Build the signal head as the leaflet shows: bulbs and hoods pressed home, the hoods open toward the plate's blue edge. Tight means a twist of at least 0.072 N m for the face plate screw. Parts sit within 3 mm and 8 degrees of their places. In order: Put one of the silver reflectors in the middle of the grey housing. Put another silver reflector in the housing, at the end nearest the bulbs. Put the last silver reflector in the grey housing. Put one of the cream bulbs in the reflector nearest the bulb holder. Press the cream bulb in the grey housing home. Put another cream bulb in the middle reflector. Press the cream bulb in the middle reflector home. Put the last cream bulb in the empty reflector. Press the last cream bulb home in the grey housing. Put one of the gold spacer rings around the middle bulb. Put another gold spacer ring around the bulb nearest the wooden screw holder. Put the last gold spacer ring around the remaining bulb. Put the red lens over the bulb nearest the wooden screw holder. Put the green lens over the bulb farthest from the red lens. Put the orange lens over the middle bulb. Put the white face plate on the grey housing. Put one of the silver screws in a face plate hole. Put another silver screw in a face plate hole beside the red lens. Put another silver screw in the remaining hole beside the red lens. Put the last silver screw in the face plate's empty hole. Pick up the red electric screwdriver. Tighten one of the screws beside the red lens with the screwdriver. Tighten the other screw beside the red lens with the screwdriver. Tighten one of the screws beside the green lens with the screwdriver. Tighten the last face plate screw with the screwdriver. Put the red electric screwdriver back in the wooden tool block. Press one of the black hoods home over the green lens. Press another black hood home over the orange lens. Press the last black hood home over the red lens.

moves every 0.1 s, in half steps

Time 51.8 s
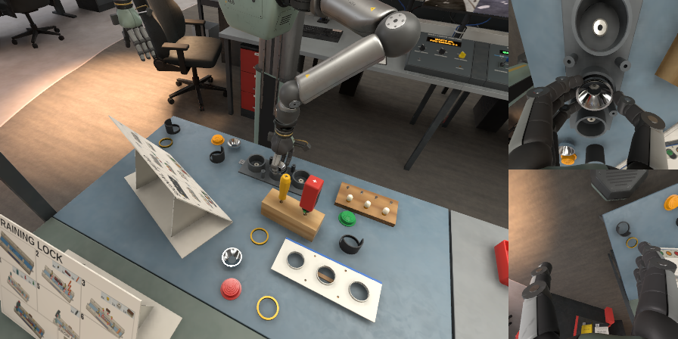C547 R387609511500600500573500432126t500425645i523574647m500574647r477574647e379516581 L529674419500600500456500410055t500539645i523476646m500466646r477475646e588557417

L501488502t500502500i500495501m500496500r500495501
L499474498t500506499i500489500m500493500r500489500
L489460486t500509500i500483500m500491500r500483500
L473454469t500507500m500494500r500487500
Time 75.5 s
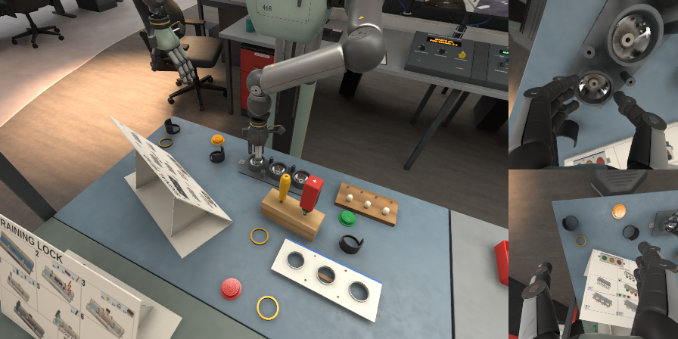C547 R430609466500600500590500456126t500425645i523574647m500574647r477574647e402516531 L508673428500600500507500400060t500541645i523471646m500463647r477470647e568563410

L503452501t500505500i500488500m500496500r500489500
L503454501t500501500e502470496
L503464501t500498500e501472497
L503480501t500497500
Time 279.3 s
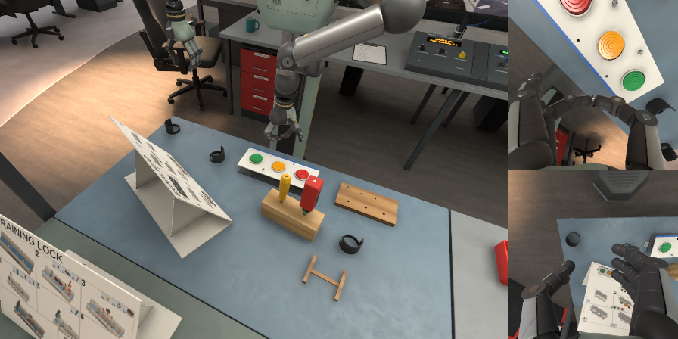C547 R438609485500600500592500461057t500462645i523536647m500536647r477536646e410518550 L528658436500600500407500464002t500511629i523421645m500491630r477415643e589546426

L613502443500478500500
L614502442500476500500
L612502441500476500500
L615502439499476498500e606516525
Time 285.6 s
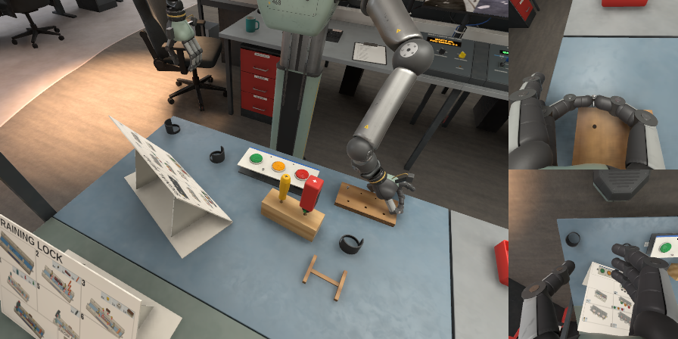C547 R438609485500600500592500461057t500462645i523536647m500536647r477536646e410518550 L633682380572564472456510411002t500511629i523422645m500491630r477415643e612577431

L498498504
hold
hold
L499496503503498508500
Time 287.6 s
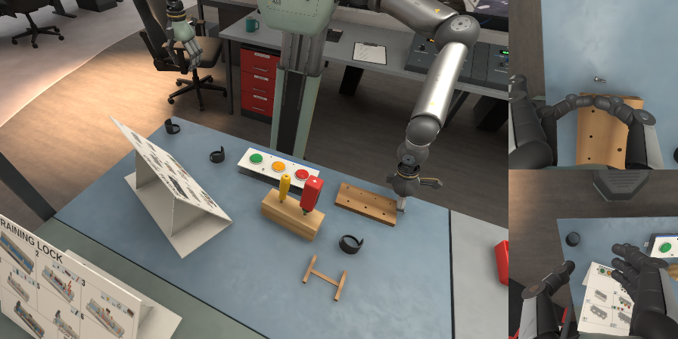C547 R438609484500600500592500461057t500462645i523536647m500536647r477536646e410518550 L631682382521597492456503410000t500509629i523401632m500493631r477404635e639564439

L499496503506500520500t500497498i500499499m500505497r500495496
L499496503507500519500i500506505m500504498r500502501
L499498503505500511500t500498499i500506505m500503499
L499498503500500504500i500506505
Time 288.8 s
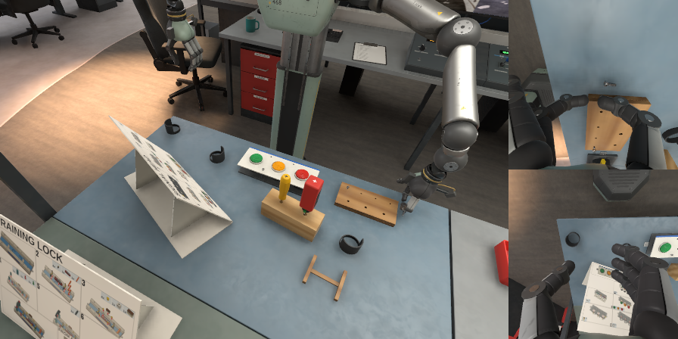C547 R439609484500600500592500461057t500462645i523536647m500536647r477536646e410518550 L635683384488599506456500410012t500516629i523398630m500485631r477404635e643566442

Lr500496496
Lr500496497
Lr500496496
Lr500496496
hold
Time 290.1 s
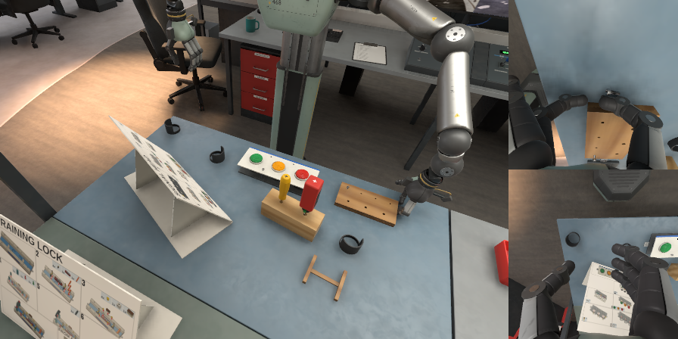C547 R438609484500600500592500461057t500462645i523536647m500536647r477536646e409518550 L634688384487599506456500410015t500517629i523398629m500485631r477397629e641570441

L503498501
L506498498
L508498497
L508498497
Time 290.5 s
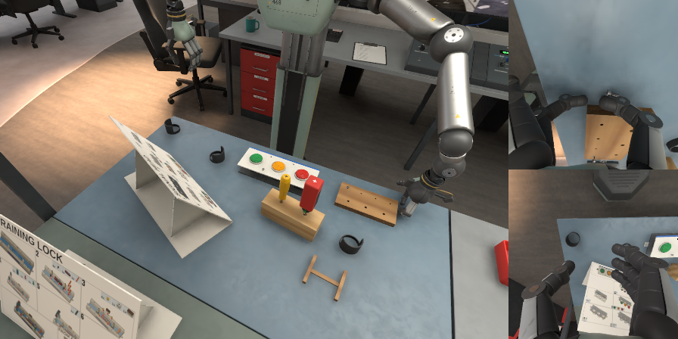C547 R438609484500600500592500461057t500462645i523536647m500536647r477536646e410518550 L636688383488599506456500410015t500517629i523398629m500485631r477397629e640570441

L510498496
L508498495
L507498493m500499500
L506498494
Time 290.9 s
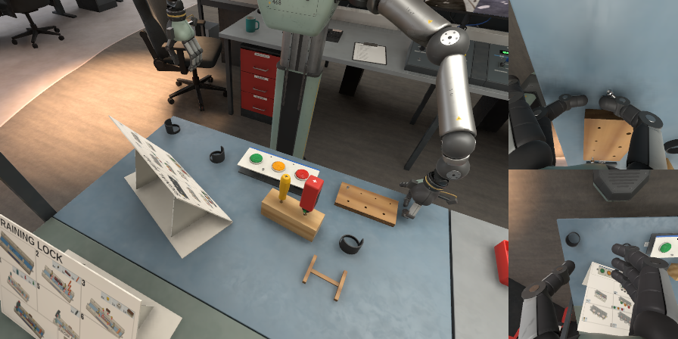C547 R438609485500600500592500461057t500462645i523536647m500536647r477536646e409518550 L638688381488599506456500410015t500517629i523398629m500485631r477397629e638572440

L505498492
L503498493
L501498497
hold
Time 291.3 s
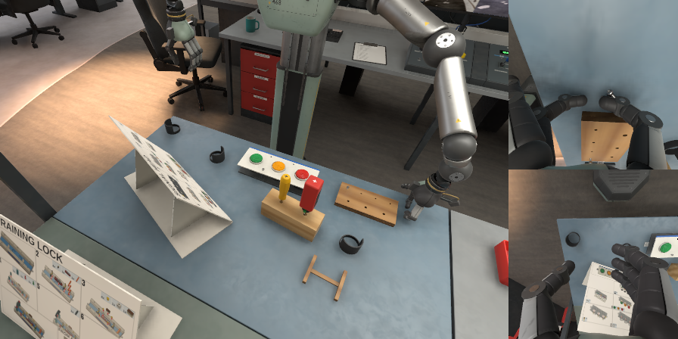C547 R438609484500600500592500461057t500462645i523536647m500536647r477536646e410518550 L638688380488599506456500410015t500517629i523398629m500484630r477397629e635573439

L498492504
L499484506
L499472506
L498466501
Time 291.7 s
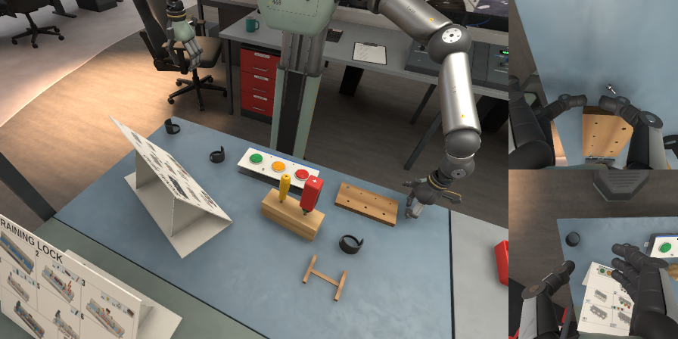C547 R438609484500600500592500461057t500462645i523536647m500536647r477536646e410518550 L638684380488599506456500410015t500517629i523398629m500484631r477397629e638570439

L497464495
L494468487
L495476484
L495486489
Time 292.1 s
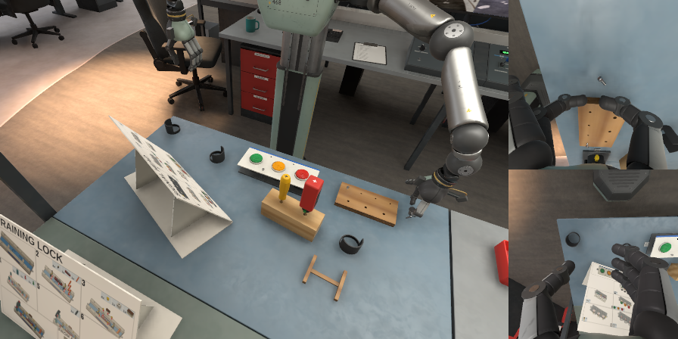C547 R438609484500600500592500461057t500462645i523536647m500536647r477536646e410518550 L637679377487599506456500410015t500517629i523398629m500484631r477397629e637567438

L498492497
hold
hold
hold
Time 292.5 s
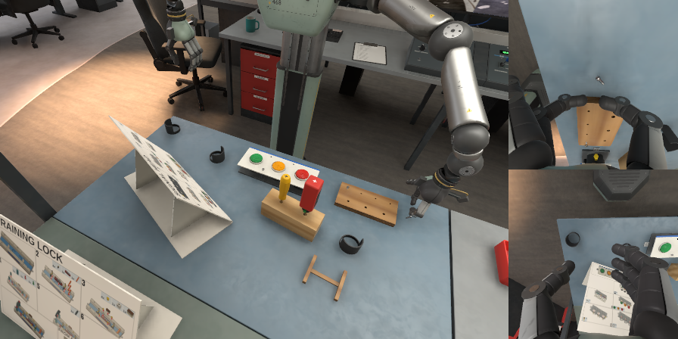C547 R439609485500600500592500461057t500462645i523536647m500536647r477536646e409518550 L637678376487599506456500410015t500517629i523398629m500484631r477397629e636567438

hold
hold
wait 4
R514508491500494500500t500497500i500503500m500503500r500504500
R531518478500488500500t500493500i500507500m500507500r500507500
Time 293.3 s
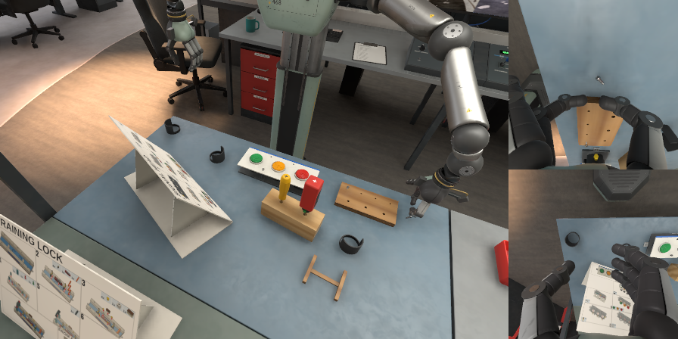C547 R440610484500600500593500463057t500462645i523536647m500536647r477536646e410518548 L637678377488599506456500410015t500517629i523398629m500484631r477397629e636567438

R550528463500480500500t500490500i500510500m500510500r500510500
R567536453500470500500t500488500i500512500m500512500r500512500
R581542444500460500500t500487500i500512500m500512500r500512500e542500398
R588546437499452498500t500487500i500512500m500512500r500512500e552504391
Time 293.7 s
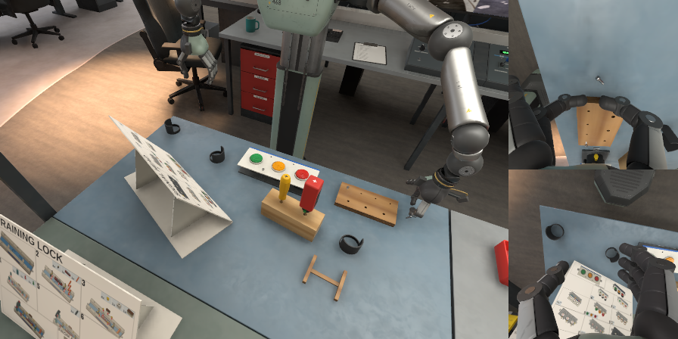C547 R453618473500600501599501484081t500451645i523549647m500549647r477549647e416518530 L637678376488599506456500410015t500517629i523398629m500484631r477397629e636567438

R588548437499448498500t500487500i500512500m500512500r500512500e557514395
R588548437497446499500t500487500i500512500m500512500r500512500e563518401
R590548436497442499500t500487500i500512500m500512500r500512500
R590548436499442498500t500490500i500511499m500511500r500511500
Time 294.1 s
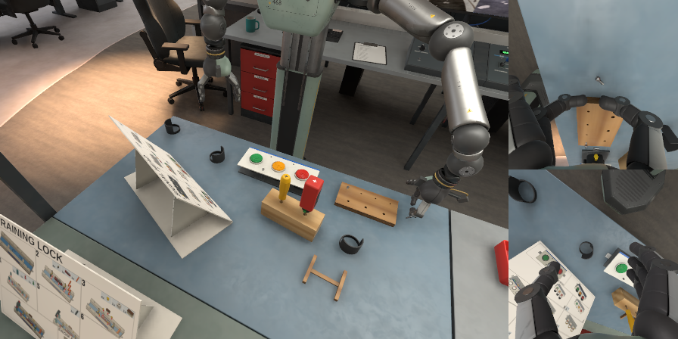C547 R473629457499600500597500526110t500436645i523564647m500563647r477563647e430522507 L637678376488599506456500410015t500517629i523398629m500484631r477397629e637567438

R588548437499442498500t500491500i500508500m500509500r500509500
R588548437497442499500i500505500e589530424
R588550437497444499500i500502500e600530430
R586552438497446499500e607534437
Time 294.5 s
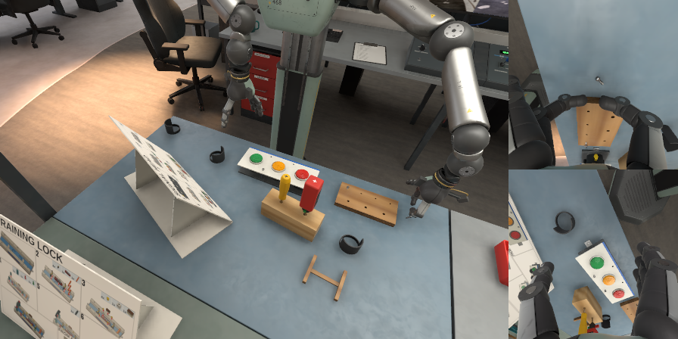C547 R490639444500600501579500561126t500428645i523572647m500572647r477572647e450528489 L637678376488599506456500410015t500517629i523398629m500484631r477397629e637567438

R583556440499450498500
R576562445499454498500t500499500
R559564455497464499500e577576468
R543564468497474499500e550586478
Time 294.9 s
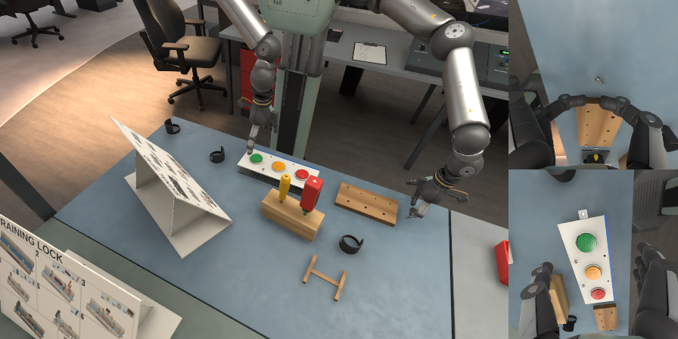C547 R508652430500600501552499586126t500427645i523572647m500573647r477573647e471541479 L638678376487599506456500410015t500517629i523398629m500484631r477397629e637567438

R519554485497486499500e525576491
R504540500e510554496
R499520506e502532499
R498504504
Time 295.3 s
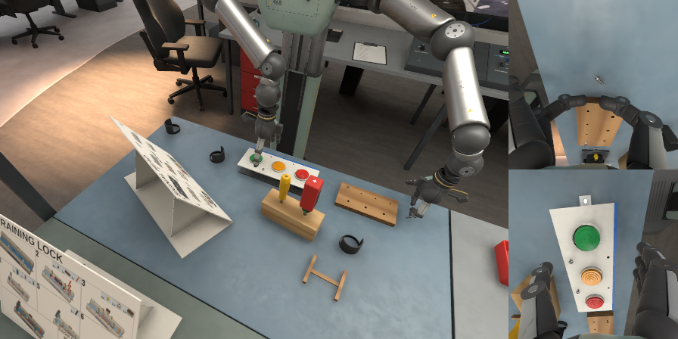C547 R512663427500600500544500590126t500426645i523572647m500573647r477572647e473552478 L637678376488599506456500410015t500517629i523398629m500484631r477397629e637567438

R499500503500500500500
hold
hold
hold
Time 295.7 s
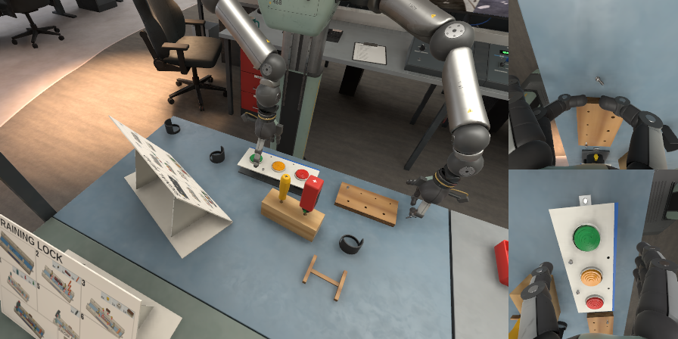C547 R512663427500600500544500590126t500426645i523572647m500573647r477572647e473553478 L637678376488599506456500410015t500517629i523398629m500484631r477397629e637567438

hold
hold
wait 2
R494512499i500499500r500499500
R491526494i500499500e512534500
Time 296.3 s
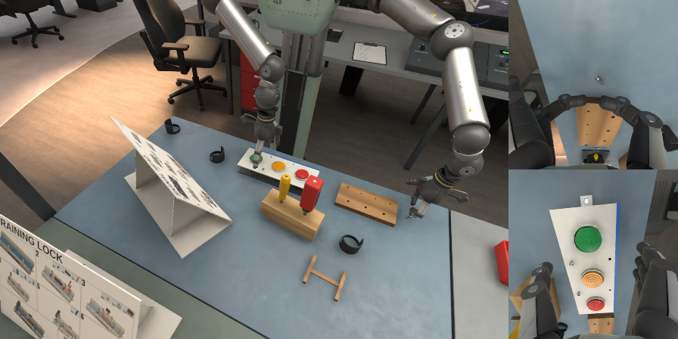C547 R512664426500600500544500590126t500426645i523571647m500573647r477572647e474554478 L637678376487599506456500410015t500517629i523398629m500484631r477397629e637567438

R491536494t500504502i500498501m500498501r500498501e513544501
R493540497t500501500i500499500m500499500r500499500e517542501
R496538500i500500499m500501500
R499530503t500504502i500498501m500498501r500497501
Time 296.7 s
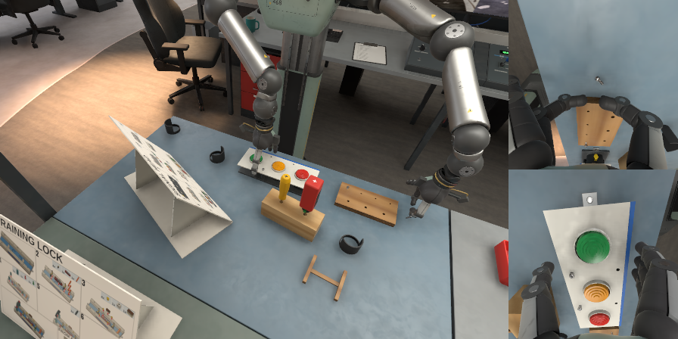C547 R510674425500600500544500590126t500428646i523570647m500572647r477570647e476562479 L637678376488599506456500410015t500517629i523398629m500484631r477397629e637567438

R500516504t500510503i500495502m500495502r500495502
Rt500500499i500500499m500498499r500500499
Rt500499500i500499500m500501500r500501500
Rt500503500i500498500m500499500r500498500
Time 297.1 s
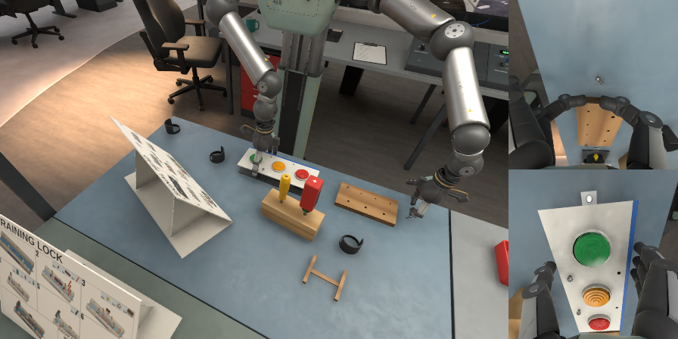C547 R510675425500600500544500590122t500431647i523568647m500570648r477569648e476563479 L637678376487599506456500410015t500517629i523398629m500484631r477397629e637567438

Rt500497498i500502499m500502499r500502499
Rt500502500i500499500m500498500r500499500
Rt500496498i500500499m500501499r500501499
Rt500501498i500496499m500497499r500497499
Rt500502498
Rt500504499i500496500m500497499r500496500
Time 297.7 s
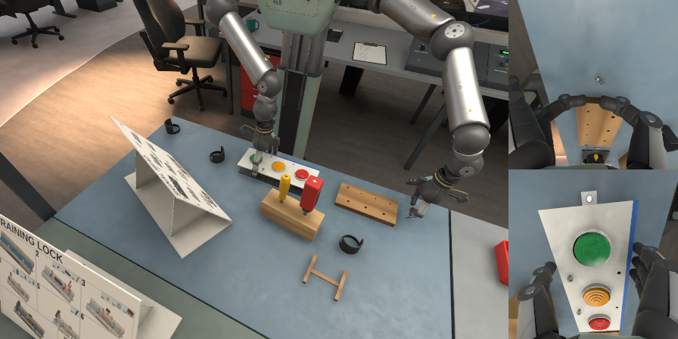C547 R511675425500600500544500590117t500432645i523564647m500567647r477566647e476563479 L637678376487599506456500410015t500517629i523398629m500484631r477397629e637567438

Rt500503500i500495500m500496500r500495500
Rt500503500i500494500m500495500r500495500
Rt500503500i500499500m500495500r500495500
Rt500498500i500501500m500495500r500501500
R498498501t500500501i500498500m500501500r500499500
Rt500506502i500494501m500498501r500496501
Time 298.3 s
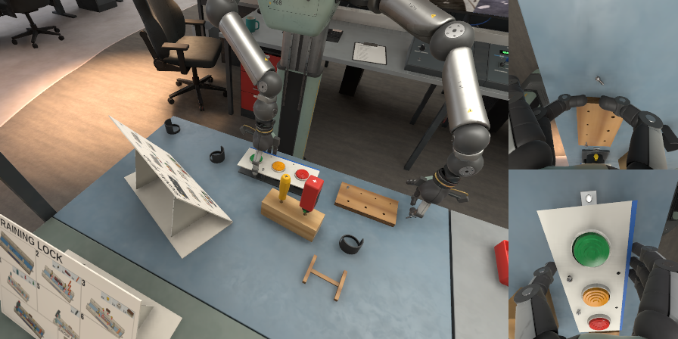C547 R511675425500600500544500590111t500433645i523562646m500562646r477563646e476563479 L637678376487599506456500410015t500517629i523398629m500484631r477397629e637567438

Rt500512502i500491501m500494501r500492501
Rt500515502i500490502m500492502r500491502
hold
Ri500489501m500492501r500490501
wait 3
R499498503
R500498504500502500500
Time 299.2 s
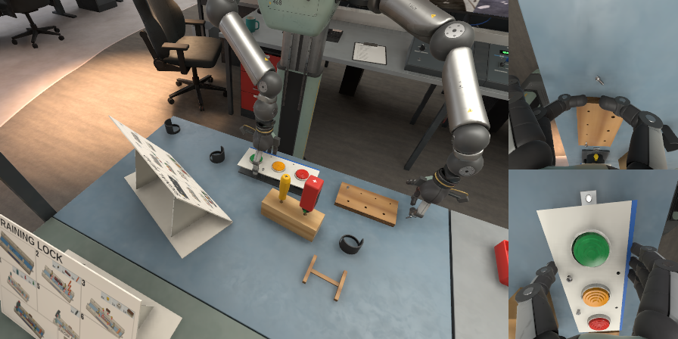C547 R511675425500600500544500590108t500436646i523560646m500561647r477561646e476563479 L637678376487599506456500410015t500517629i523398629m500484631r477397629e637567438

hold
hold
hold
R502498503499502498500
R505498504
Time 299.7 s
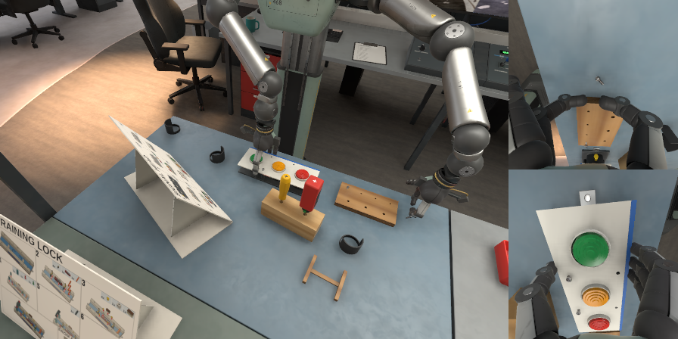C547 R511675425500600500545500589108t500435645i523560646m500561647r477561646e476563479 L637678376488599506456500410015t500517629i523398629m500484631r477397629e637567438

R503498505500502500500
hold
Rt500515502i500492502m500494501r500493502
hold
hold
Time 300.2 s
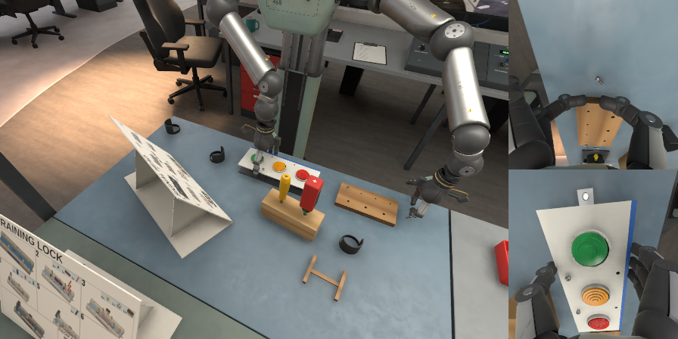C547 R512675425500600500546500589107t500436645i523560647m500561647r477561647e476564479 L637678376488599506456500410015t500517629i523398629m500484631r477397629e637567438

hold
R499498506
R499498506500498500500
R498498504
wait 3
R495498503
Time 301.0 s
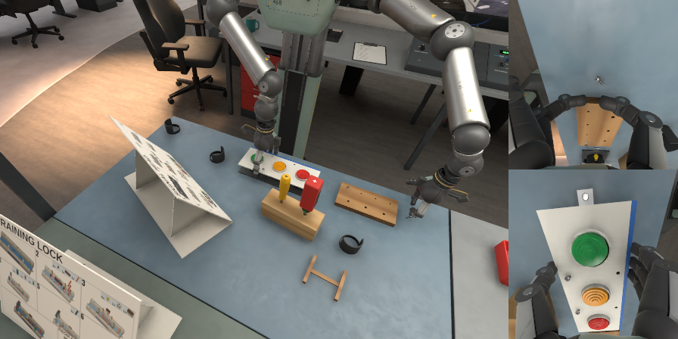C547 R512675426500600500545500589107t500436645i523560647m500561647r477561647e476564479 L637678376487599506456500410015t500517629i523398629m500484631r477397629e637567438

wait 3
Rt500507502i500495501m500497501r500496501
Rt500499500i500500501m500500501r500500501
Ri500501500m500501500r500501500
hold
Rt500499500i500501500m500501500r500501500
Ri500501500m500501500r500501500
Rt500495500i500505500m500505500r500505500
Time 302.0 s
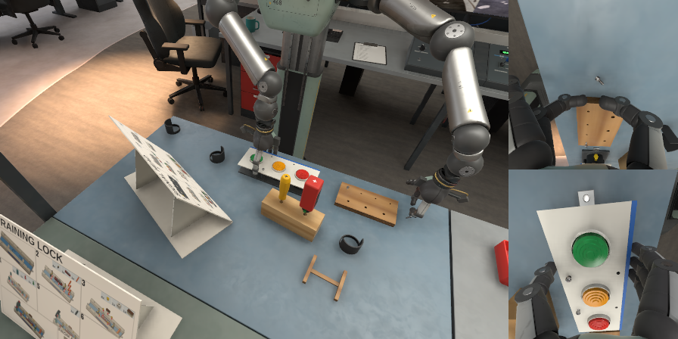C547 R511675426500600500545500589112t500433645i523563647m500563647r477563647e476563479 L637678376487599506456500410015t500517629i523398629m500484631r477397629e637567438

Rt500493500i500508500m500508500r500508500
Rr500506500
Rt500497500i500504500r500503500
hold
hold
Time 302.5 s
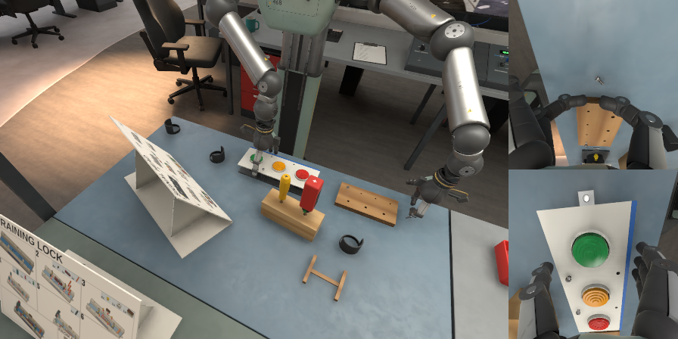C547 R511675426500600500545500589126t500427645i523571647m500571647r477571647e476563479 L637678376487599506456500410015t500517629i523398629m500484631r477397629e637567438

hold
hold
R499478503
R498456504
R494442509
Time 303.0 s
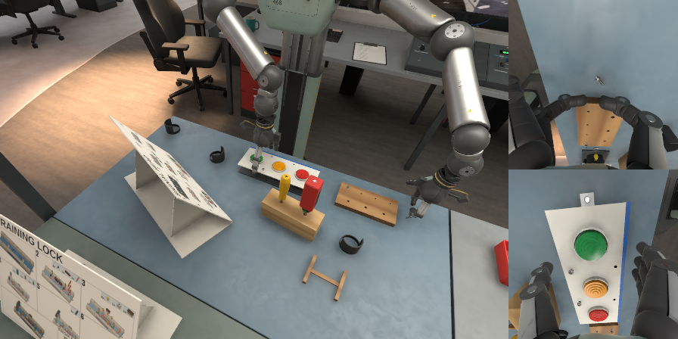C547 R511671426500600500545500589126t500427645i523571647m500571647r477571647e474560479 L637678376487599506456500410015t500517629i523398629m500484631r477397629e637567438

R485438514t500501500
R466434529
R445434544
R431432556
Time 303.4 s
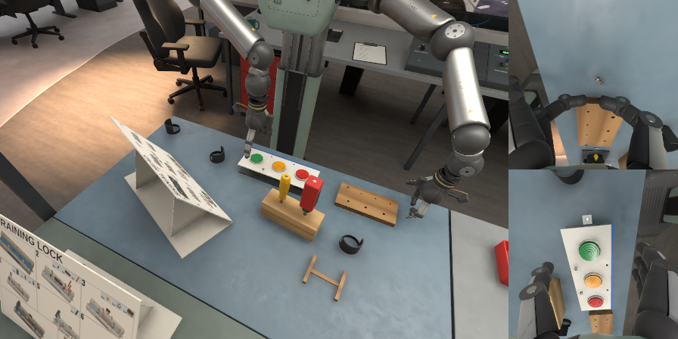C547 R504657431500600500545500589126t500428645i523571647m500571647r477571647e461550481 L638678376487599506456500410015t500517629i523398629m500484631r477397629e637567438

R422434564500500500500e407444540
R417436567e414442547
R415436568e415450556
R418438569
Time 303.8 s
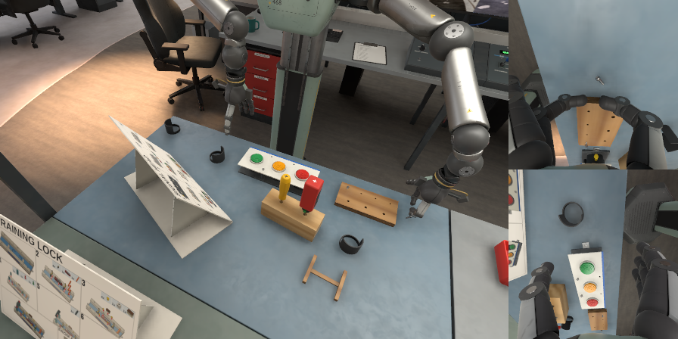C547 R485641447500600499545501589126t500428645i523571647m500571647r477571647e440538493 L637678376487599506456500410015t500517629i523398629m500484631r477397629e637567438

R417440567
R415440568
R415440568501500502500
R415440568e441462587
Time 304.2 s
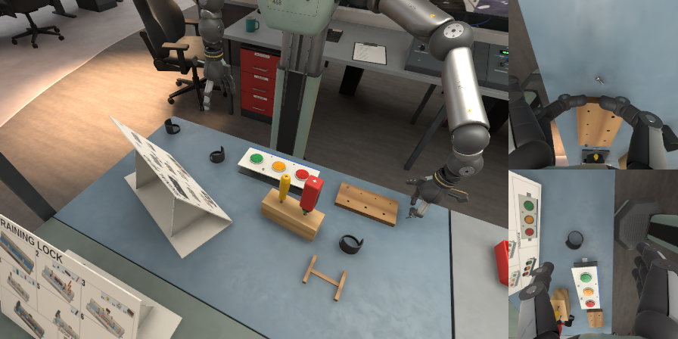C547 R467628462500600499545501589126t500428645i523571647m500571647r477571647e423529511 L637678376487599506456500410015t500517629i523398629m500484631r477397629e636567438

R415440568e447464593
R417440567e460456597
R417442567e468456599
R429448559e473474588
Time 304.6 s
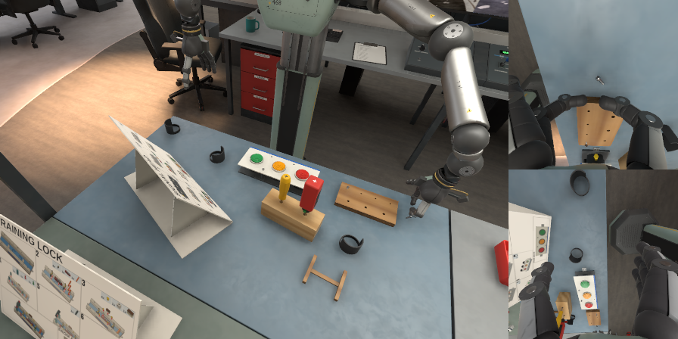C547 R451617475500600499545501589126t500428645i523571647m500571647r477571647e413520534 L637678376487599506456500410015t500517629i523398629m500484631r477397629e636567438

R438456551e478490573
R451468538e487494554
R467478526e497490533
R485488514e501490513
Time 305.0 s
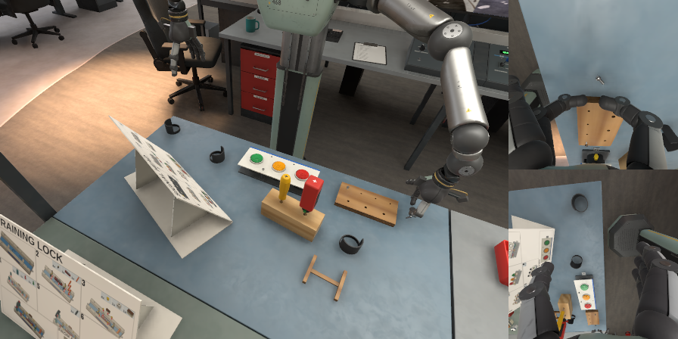C547 R440609484500600500545500589126t500428645i523571647m500571647r477571647e410518548 L637678377488599506456500410015t500517629i523398629m500484631r477397629e636567438

hold
hold
hold
L502508499500476496500
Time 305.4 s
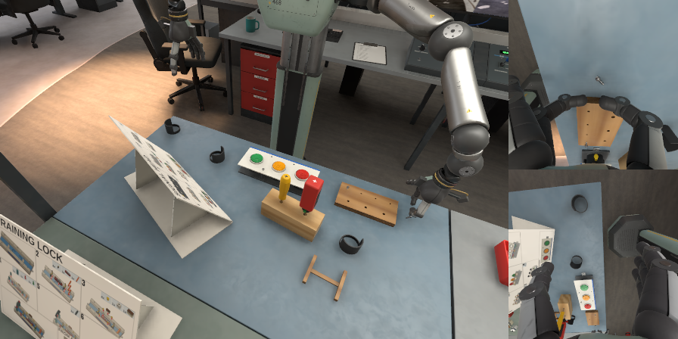C547 R440609484500600500545500589126t500428645i523571647m500571647r477571647e410518549 L637679376488599505459500409015t500517629i523398629m500484631r477397629e636567438

L505518492499452491500
L505524492500444488500
L505528492499440487500
L502528496499442487500
